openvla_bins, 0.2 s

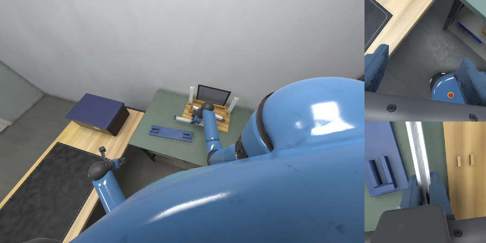R 80 0 945, -34 38 86, 27 -84 48, 15. L -401 241 735, -23 15 96, 96 -13 25, 94. Base. Head -26 60. Camera 1720, 0 -50 -87

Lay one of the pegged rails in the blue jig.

93 140 126 128 126 124 0 128 128 128 128 128 128 255 128 128 128 128 128
